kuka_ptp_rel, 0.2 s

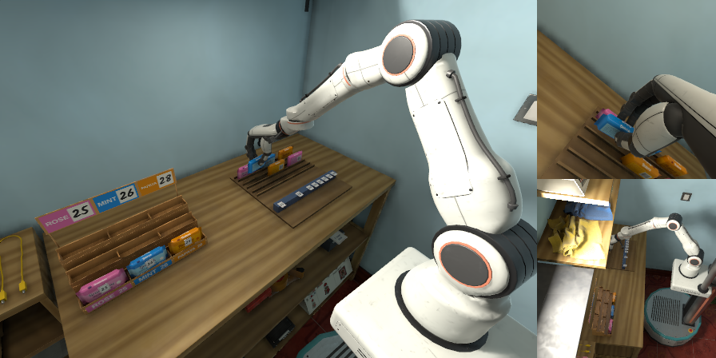R joints 8 37 95 -96 -18 91, 800 -23 952, 18 3 -98, 96 22 18, 18, tips 21 46 177, 34 85 178, 9 85 178, -14 58 83, -30 58 75. Torso joints 578. Base. Camera 56 459 1493, 65 -48 -59, -57 -82 4

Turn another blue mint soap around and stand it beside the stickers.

PTP_REL {A1 3.90, A2 2.63, A3 -7.21, A4 -8.24, A5 -18.72, A6 5.21}
GRIP(2.8)
SET_ring({ring_x -0.1, ring_y 0.6, ring_z -1.5})
SET_little({little_x -0.5, little_y 1.1, little_z -3.0})
